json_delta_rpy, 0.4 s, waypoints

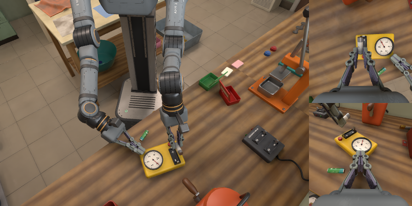R 698 121 867, 36 82 -44, 91 -40 0, 0. L 676 250 912, 36 15 -92, 40 -92 1, 13. Camera 963 214 1546, -57 -7 -82, -10 100 -2

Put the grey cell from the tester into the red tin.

{"right": {"position": {"x": -1.1, "y": 0.0, "z": -5.6}, "rotation": {"roll": -0.7, "pitch": 0.4, "yaw": 0.0}}, "left": {"position": {"x": -127.4, "y": 110.7, "z": 34.7}, "rotation": {"roll": -0.2, "pitch": 0.6, "yaw": 0.6}, "grip": 0.00}}
